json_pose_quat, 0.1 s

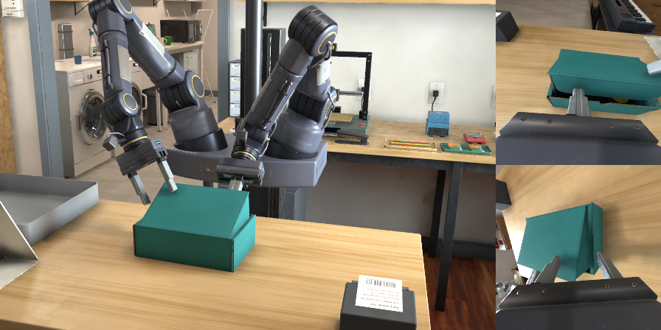R 493 -94 121, 15 50 -85, -3 -86 -51, 71. L 451 72 97, 79 -2 -61, -3 -100 1, 0. Base. Camera 1635 426 549, -93 -25 -28, -26 97 1
{"right": {"position": [0.493, -0.094, 0.121], "rotation": [0.260, -0.962, 0.033, -0.071], "gripper": 0.071}, "left": {"position": [0.451, 0.072, 0.097], "rotation": [0.008, 0.898, -0.010, 0.440], "gripper": 0.000}, "base": [0.000, 0.000, 0.000]}

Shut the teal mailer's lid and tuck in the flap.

{"right": {"position": [0.488, -0.095, 0.108], "rotation": [0.258, -0.963, 0.032, -0.070]}, "left": {"position": [0.445, 0.072, 0.096]}}
